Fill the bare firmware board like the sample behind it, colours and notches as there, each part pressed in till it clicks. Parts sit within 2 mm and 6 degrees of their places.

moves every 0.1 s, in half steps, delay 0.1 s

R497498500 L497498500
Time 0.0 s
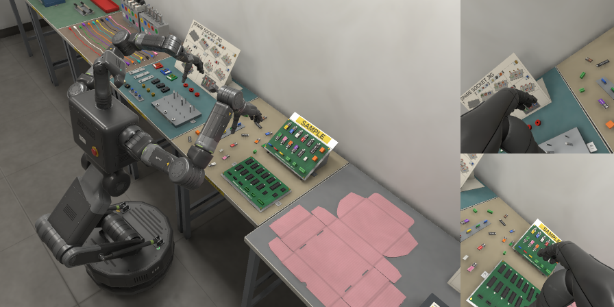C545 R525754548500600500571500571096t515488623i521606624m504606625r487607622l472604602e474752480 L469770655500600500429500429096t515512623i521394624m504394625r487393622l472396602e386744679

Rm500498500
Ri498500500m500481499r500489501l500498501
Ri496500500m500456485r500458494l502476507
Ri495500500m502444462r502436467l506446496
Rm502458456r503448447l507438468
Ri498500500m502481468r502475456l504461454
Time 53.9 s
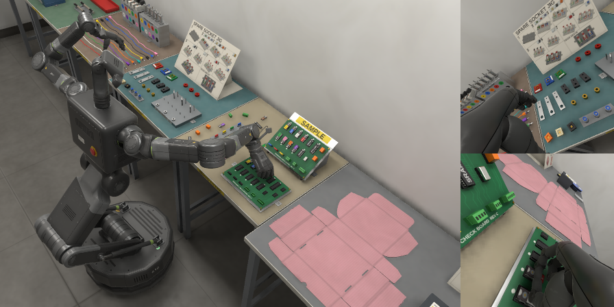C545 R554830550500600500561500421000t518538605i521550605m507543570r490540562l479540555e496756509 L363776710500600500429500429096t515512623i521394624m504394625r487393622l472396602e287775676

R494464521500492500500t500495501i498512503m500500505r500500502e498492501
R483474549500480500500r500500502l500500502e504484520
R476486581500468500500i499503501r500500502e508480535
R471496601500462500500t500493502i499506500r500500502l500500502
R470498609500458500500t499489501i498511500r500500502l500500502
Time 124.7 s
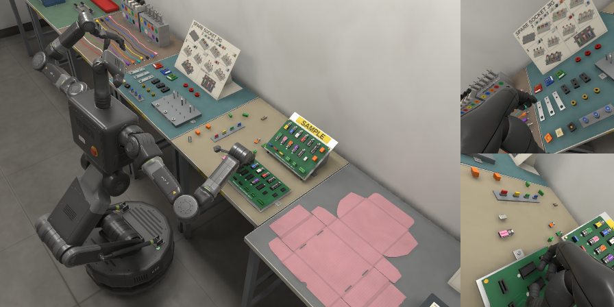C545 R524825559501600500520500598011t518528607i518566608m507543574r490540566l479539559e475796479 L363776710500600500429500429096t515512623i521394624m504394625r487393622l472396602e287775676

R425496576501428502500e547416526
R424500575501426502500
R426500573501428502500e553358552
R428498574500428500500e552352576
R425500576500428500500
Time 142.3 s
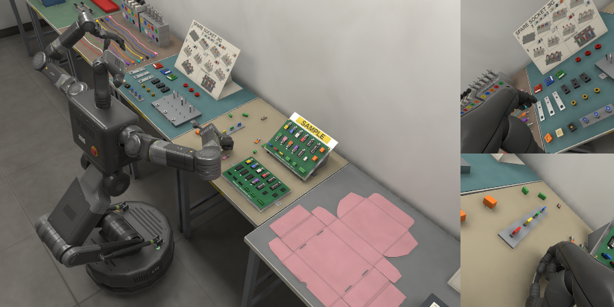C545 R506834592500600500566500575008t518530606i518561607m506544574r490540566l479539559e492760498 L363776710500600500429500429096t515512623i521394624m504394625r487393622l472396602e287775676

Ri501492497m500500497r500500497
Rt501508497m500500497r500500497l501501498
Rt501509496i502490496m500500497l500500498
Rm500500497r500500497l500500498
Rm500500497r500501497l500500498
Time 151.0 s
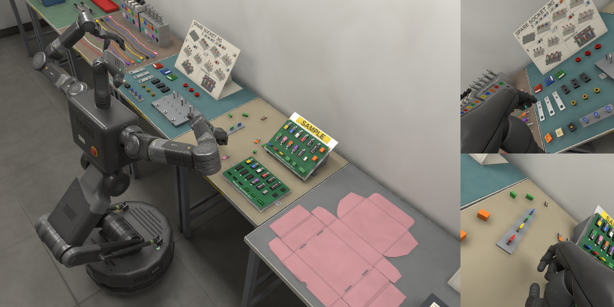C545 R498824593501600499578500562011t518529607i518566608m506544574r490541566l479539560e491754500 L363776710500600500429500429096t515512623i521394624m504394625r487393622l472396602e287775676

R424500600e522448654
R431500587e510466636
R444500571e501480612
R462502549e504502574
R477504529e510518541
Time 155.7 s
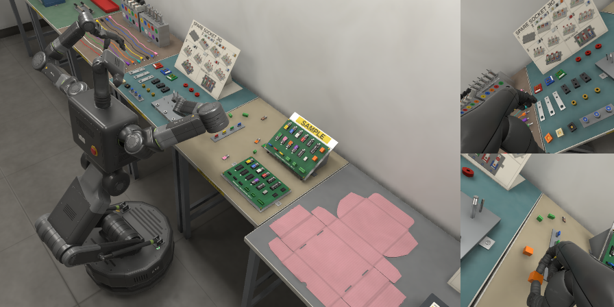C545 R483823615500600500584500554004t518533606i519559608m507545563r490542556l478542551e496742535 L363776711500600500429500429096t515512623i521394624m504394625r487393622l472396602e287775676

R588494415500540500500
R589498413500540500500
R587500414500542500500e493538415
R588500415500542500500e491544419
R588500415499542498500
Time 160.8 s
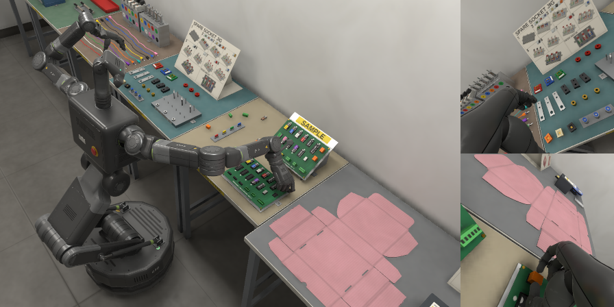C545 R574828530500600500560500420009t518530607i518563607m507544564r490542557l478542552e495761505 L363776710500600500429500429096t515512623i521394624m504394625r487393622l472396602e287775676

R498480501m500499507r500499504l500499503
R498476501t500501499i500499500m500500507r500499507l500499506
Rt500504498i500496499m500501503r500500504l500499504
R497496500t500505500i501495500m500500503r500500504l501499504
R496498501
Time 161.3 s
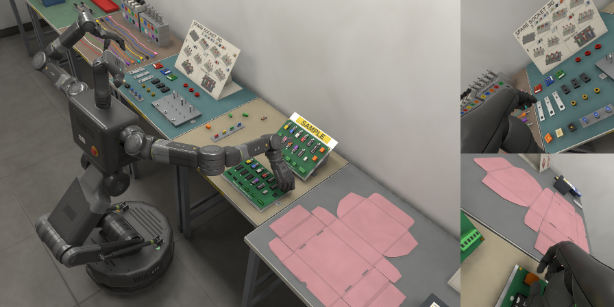C545 R573825530500600500560500420005t518533605i518561607m507544573r490540565l478539559e495760504 L363776710500600500429500429096t515512623i521394624m504394625r487393622l472396602e287775676

R494498502i500496501r500500501
R494498502i500496500
R496500501t500501500i500495500
R497504500t500502500i501495500
R499512498t500503500i501495500
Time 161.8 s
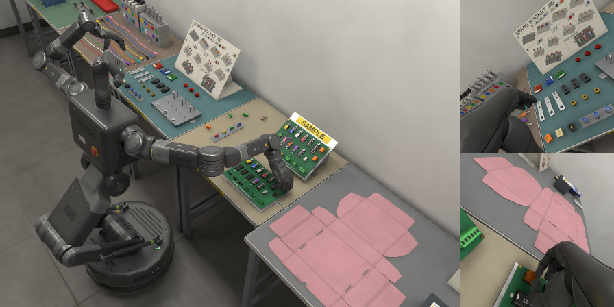C545 R572825530500600500560500420000t518536606i519555608m507543574r490540566l479539560e495760503 L363776710500600500429500429096t515512623i521394624m504394625r487393622l472396602e287775676

R500520500t500503500
R500524500t500504500
R498534501
R497538500t500503500
Rt500503501
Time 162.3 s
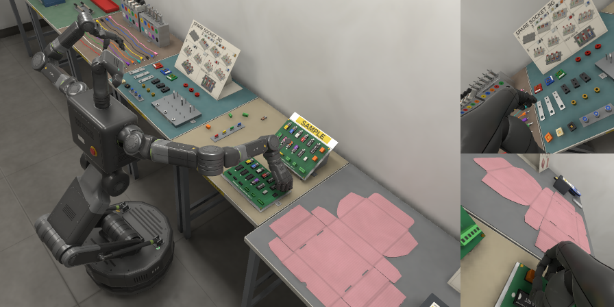C545 R572827530502600500560499420000t517540605i520552606m507543574r490540566l479539560e495761504 L362776710501600500429500429096t515512623i521394624m504394625r487393622l472396602e287775676

hold
hold
hold
R500512497t501491501i498510502
R498492501499498506500t501489502i498512503
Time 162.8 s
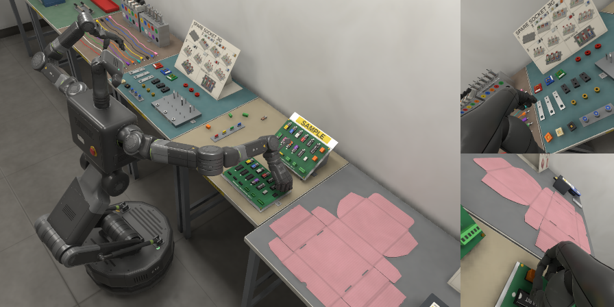C545 R572827530502600500560499420000t517541605i520553606m507543574r490540566l479539560e495761504 L362776710500600500429500429096t515512623i521394624m504394625r487393622l472396602e287775677

R492486509500490503500t501489502i497513503
R482484522500478500500t500495501i498509502
R466488543500460500500t500501500i499500500
R452492562500446500500t499497499i500501499e480526457
R444498574500434500500t499495500i500502499e478534454
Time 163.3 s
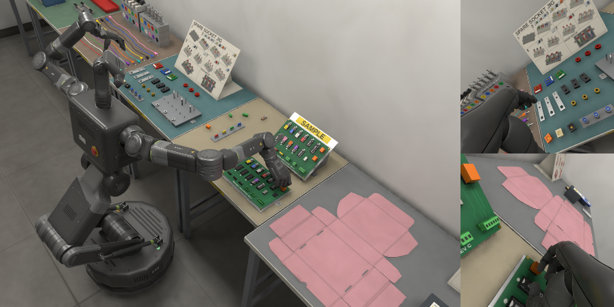C545 R568825536500600500575500434008t518531607i517565609m507543574r490540566l479539560e493761500 L363775710500600500429500429096t515512623i521394624m504394625r487393622l472396602e287775676

R442500578500430500500t499495500
R441500579501428502500
R441498579501428502500
R441498579500428500500
R441498579500428500500
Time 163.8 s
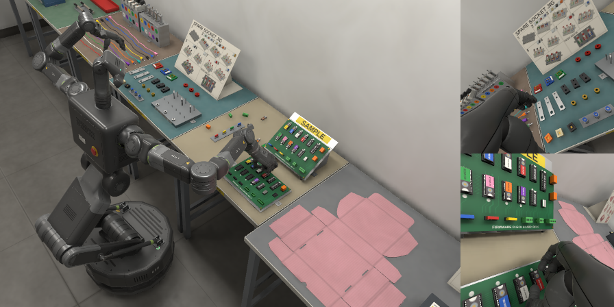C545 R551825558500600500600500497015t517526607i517568608m507543574r490540566l479539560e488770489 L363776710500600500429500429096t515512623i521394624m504394625r487393622l472396602e287775676

R442500581501428502500
R442500581501428502500
R441500579501430502500
R441500579501428502500
R441500579501428502500e513478523
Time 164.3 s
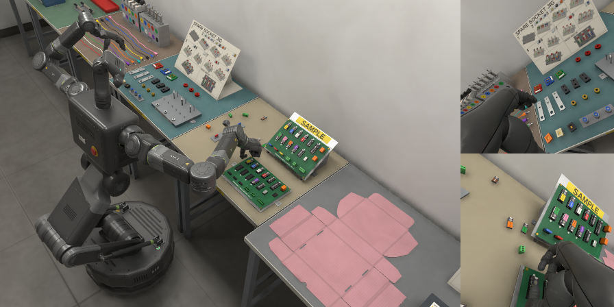C545 R535824578500600500582500557015t517526607i517568608m507543574r490540566l479539560e488768490 L363776710500600500429500429096t515512623i521394624m504394625r487393622l472396602e287775676

R442500578500428500500e518474532
R443500579500430500500
R442500581501428502500
R442500581501428502500
R442500581501428502500
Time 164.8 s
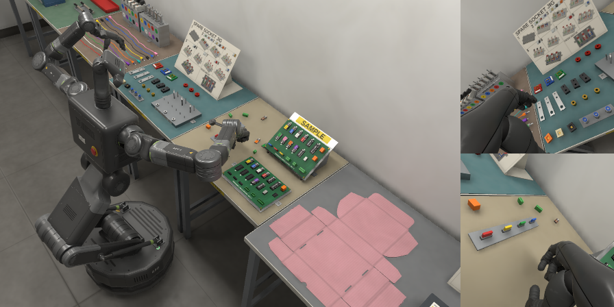C545 R520824598501600500532500595015t517526607i517568608m507543574r490540566l479539560e493759502 L363776710500600500429500429096t515512623i521394624m504394625r487393622l472396602e287775676

R442500581500428503500
R442500581500428503500
R440500582501426502500
R442500581501428502500e524500594
R442500578500430500500
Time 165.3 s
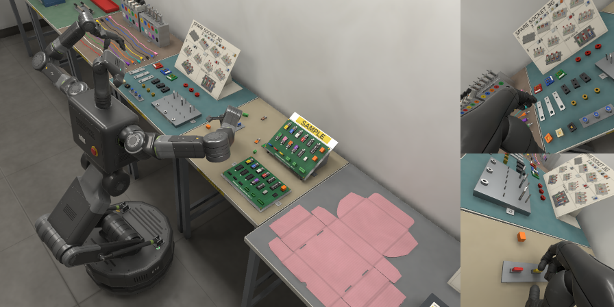C545 R506825617500600500475500597015t517526607i517568608m507543574r490540566l479539560e499757518 L363776710500600500429500429096t515512623i521394624m504394625r487393622l472396602e287775676

R442498575500432500500
R449500567501438502500
R457500555501448502500
R471502537502462499500
R480504524502476499500
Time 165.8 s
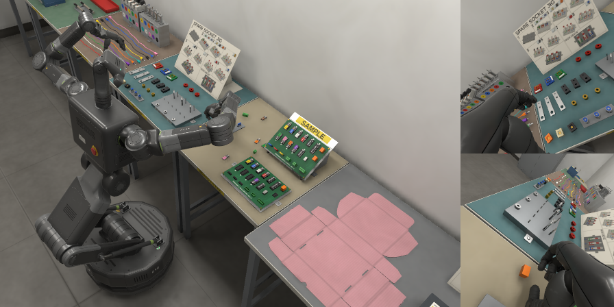C545 R493825634500600499429500571015t517526607i517568608m507543574r490540566l479539560e502759543 L363776711500600500429500429096t515512623i521394624m504394625r487393622l472396602e287775676

R492504509501488502500
hold
R500500497
hold
hold
hold
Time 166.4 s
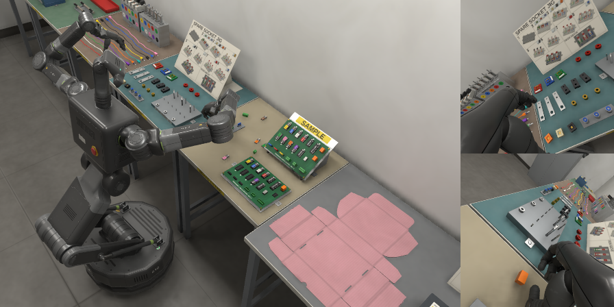C545 R491826636499600500424499565015t517526607i517568608m507543574r490540566l479539560e502761549 L363776711500600500429500429096t515512623i521394624m504394625r487393622l472396602e287775676

R502498496
R502498493
R502498493
hold
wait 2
R491512492499500498500
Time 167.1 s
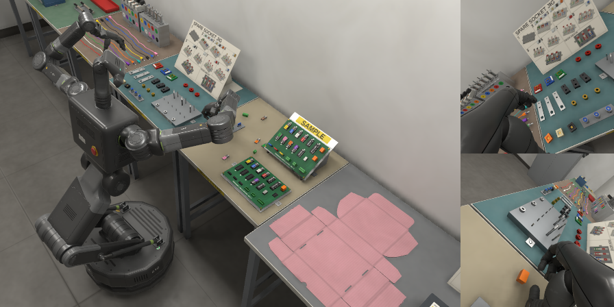C545 R491826636499600500424500565015t517526607i517568608m507543574r490540566l479539560e502761548 L363776711500600500429500429096t515512623i521394624m504394625r487393622l472396602e287775676

R483524485
R484530487
R490528490e500502497
R496522495e500500503
R499512496e498494501
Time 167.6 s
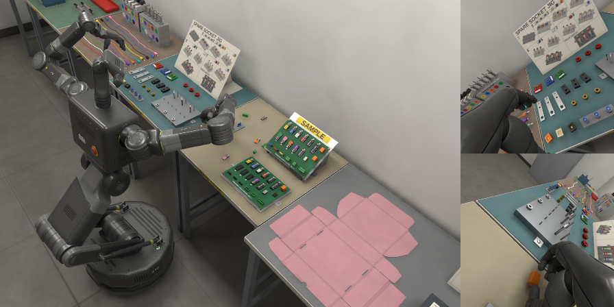C545 R489832634500600499424501565015t517526607i517568608m507543574r490540566l479539560e503762547 L363776711500600500429500429096t515512623i521394624m504394625r487393622l472396602e287775676

R500504497
hold
hold
Rt500503500i500497500
Rt501505500i501495500
hold
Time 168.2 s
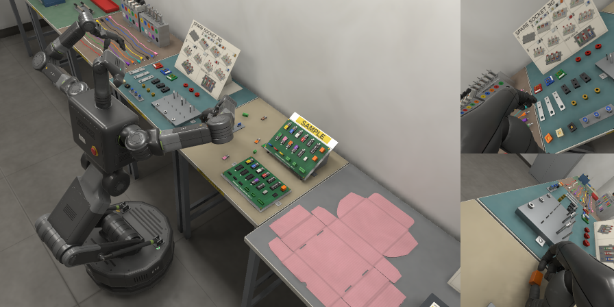C545 R489833634500600499424500565011t517528607i517565608m507543574r490540566l479539560e503761548 L363776711500600500429500429096t515512623i521394624m504394625r487393622l472396602e287775676

Ri500495500
Rt500498500i500499500
Rt500501498i501497498m500500499r500500499l500500499
Rt500505497i501494497m500500497r500500497l500500497
Rt500508496i501493496l501500497
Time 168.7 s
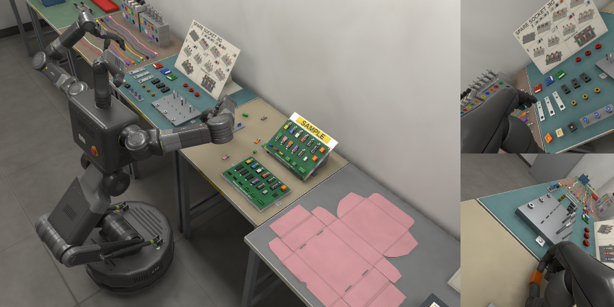C545 R489833634500600499424500565009t518529606i518562607m507543574r490540566l479539559e503761548 L363776711500600500429500429096t515512623i521394624m504394625r487393622l472396602e287775676

Rm500500497r500500497
Rt501508497i502491497m500500497r500500497l501501497
Rm500500497
Rm500500497r500500497
Ri501491496m500500497r500500497l500500498
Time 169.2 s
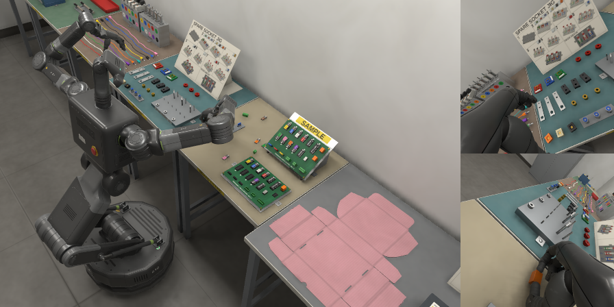C545 R489833634500600499424500565007t518531606i519562608m507543568r490540561l479540555e503761548 L363776711500600500429500429096t515512623i521394624m504394625r487393622l472396602e287775676

hold
R500496497m500500497r500501497l500500498
R500490497
R502474496
R505452491503504500500m500501498r499501499l500501499
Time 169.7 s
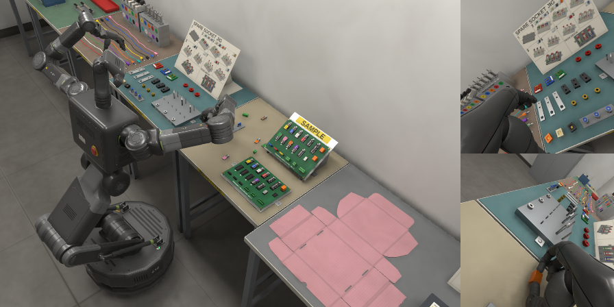C545 R489831634500600499424501565007t518531606i518562608m507543565r491541557l479540552e502760547 L363776711500600500429500429096t515512623i521394624m504394625r487393622l472396602e287775676

R517444471503514500500
R539452440500526500500
R554470415498536501500m500501499r500501499l500501499
R564486401500542500500
R568496396500546500500
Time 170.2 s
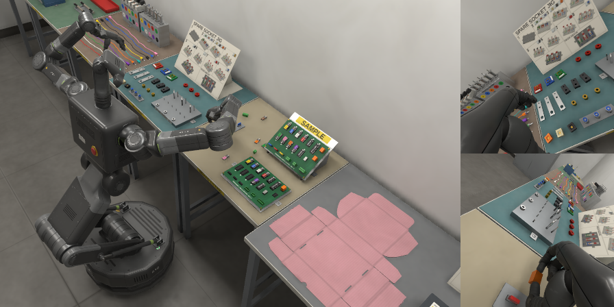C545 R499822618500600500442500581008t518531606i518562608m507545563r490542556l478542551e501756527 L363776711500600500429500429096t515512623i521394624m504394625r487393622l472396602e287775676

R568498396500546500500
R566498397500544500500
R566500397500544500500
R568500396498546501500
R568500396498546501500
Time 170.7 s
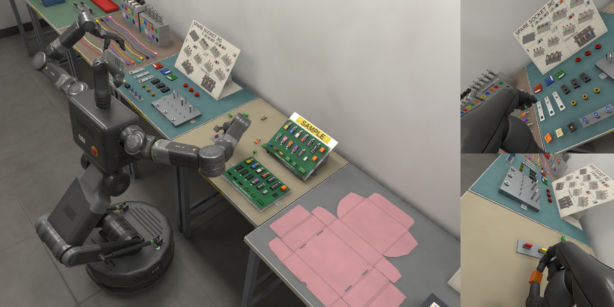C545 R517822592499600501478499598008t518531606i518562608m507545563r490543556l478542551e493764499 L363776710500600500429500429096t515512623i521394624m504394625r487393622l472396602e287775676

R567498399499544498500
R567498399499544498500
R569498398497546500500
R569500401497546500500
R569498401499544498500
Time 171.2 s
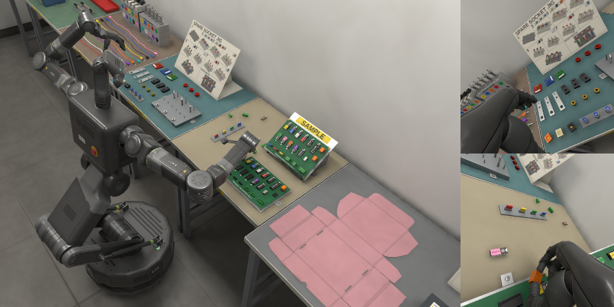C545 R532822569500600501514499599008t518531606i518562608m507545563r490543556l478542551e485776485 L363776710500600500429500429096t515512623i521394624m504394625r487393622l472396602e287775676

R569498398499544498500
R567498399497544500500e476532480
R569498401497546500500e480520485
R570496399497546500500e487514490
R569496401499544498500e489514493
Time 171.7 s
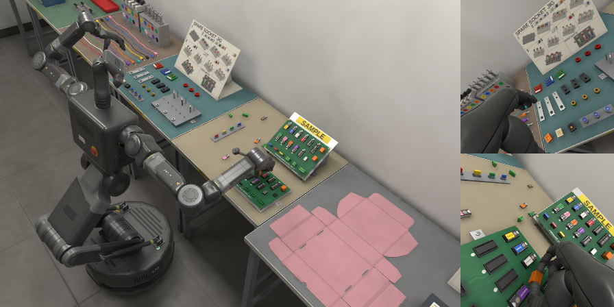C545 R552822541500600500555500583008t518531606i518562608m507545563r490543556l478542551e477788478 L363776710500600500429500429096t515512623i521394624m504394625r487393622l472396602e287775676

R564498407499542498500e493504495
R555502419499536498500
R543508439497528500500
R528518462497518500500
R515518483499510498500
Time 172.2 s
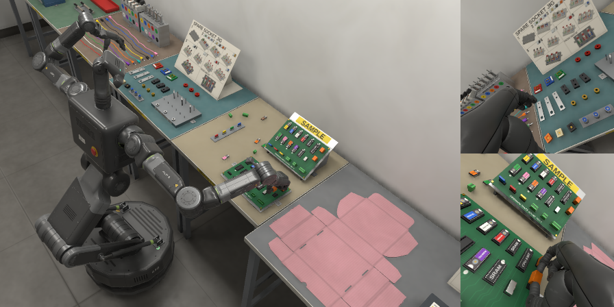C545 R564823523500600500576500565008t518531606i518562608m507545563r490543556l478542551e476789478 L363775710500600500429500429096t515512623i521394624m504394625r487393622l472396602e287775676

hold
hold
R500498500
hold
R501500502501500502500
R500502503508498507500
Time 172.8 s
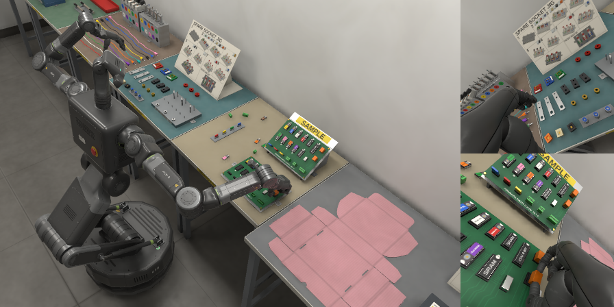C545 R565826521500600500577500563008t518531606i518562608m507545563r490543556l478542551e476789477 L363776710500600500429500429096t515512623i521394624m504394625r487393622l472396602e287775676

R501506502514498511500
R501508502
R501506502505500503500t499507497i501491495
R500504503
R498504501
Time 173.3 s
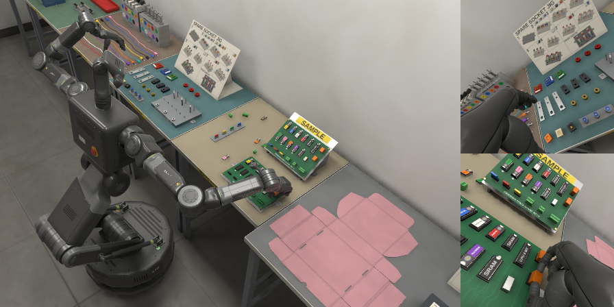C545 R565827522494600507577500564008t518531607i518562608m507545563r490543556l478542551e477788478 L363776710500600500429500429096t515512623i521394624m504394625r487393622l472396602e287775676

hold
hold
R500500500
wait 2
Rt500504499i501495498
Rt500500501i500499500
Rt500499500i500501500
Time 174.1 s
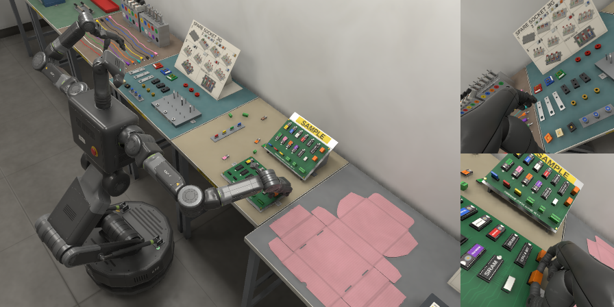C545 R565828522495600507577500564008t518531607i518562608m507545563r490543556l478542551e477788478 L363776710500600500429500429096t515512623i521394624m504394625r487393622l472396602e287775676

Rt500498500i500502500
Rt500497500i500503500
Rt500498500
hold
hold
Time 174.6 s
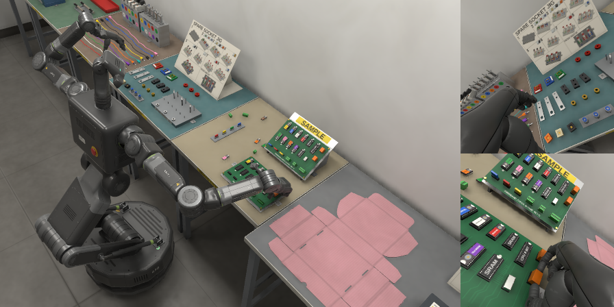C545 R565828521494600507577500564013t518527607i518565608m507545563r490543556l478542551e477788478 L363776710500600500429500429096t515512623i521394624m504394625r487393622l472396602e287775676

R501492502i499501500
R501478502
R501474502t500502499i500498499m500498512r500498510l501497509
R500484503497500500500t500505498i501495498m500498510r500498509l501498508
R498496501495500497500t500503500i501498500m499499510r500498509l500498507
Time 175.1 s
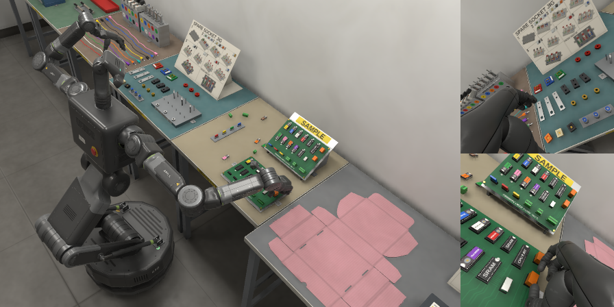C545 R565825521495600507577500564009t518529606i518564607m507543571r490540563l479539557e478788479 L363776710500600500429500429096t515512623i521394624m504394625r487393622l472396602e287775676

R499498498493500495500t500504500i501496500r500500503
R497498497492500493500i500496501m500501502l500500501
R497498497492500493500
R499500498493500495500t500502500i500495500
R500504500t500503500i501495500
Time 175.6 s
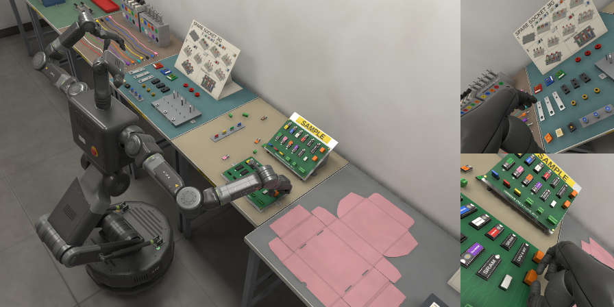C545 R565825520499600501577500564003t518533606i518559608m506544574r490540566l479539559e476789478 L363776710500600500429500429096t515512623i521394624m504394625r487393622l472396602e287775676

R500512503i501495500
R498522501t500503500i501495500
R500524500t500503500i500496500
R499534498498500501500
R497536497t500502501
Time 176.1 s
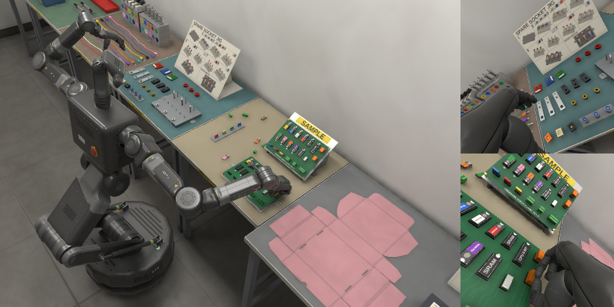C545 R565826521501600501577498564000t517537605i519552606m507544575r490540566l479539559e476790477 L363776710500600500429500429096t515512623i521394624m504394625r487393622l472396602e287775676

R499536496t500502501
R498536494
Rt501502501
hold
R498530494t501497502i499508503
R498512494t500493502i498512503
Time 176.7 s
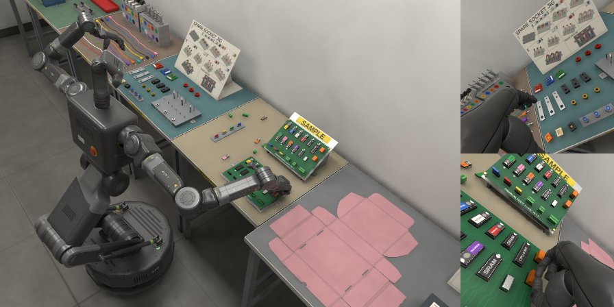C545 R565827521502600502577498564000t517539605i519551606m507544575r490540566l479539559e476790478 L363776710500600500429500429096t515512623i521394624m504394625r487393622l472396602e287775676

R498490494t501491502i498514503
R500466497t500490503i497514504
R501448502t500496501
R500430503t500501500i500499500
R498416501i501495499
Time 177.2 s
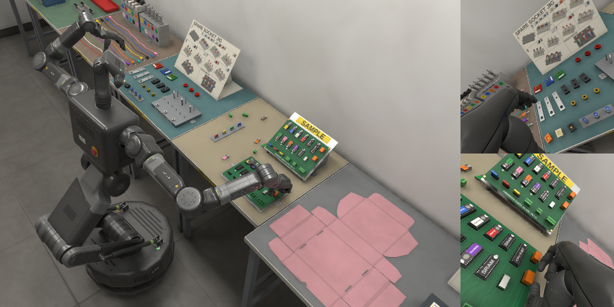C545 R565820520500600500577500564011t518530607i517567609m507544575r490540566l479539559e477788478 L363775710500600500429500429096t515512623i521394624m504394625r487393622l472396602e287775676

R498418501
R500432503t500501500
R501458502
R501482502i500499500
hold
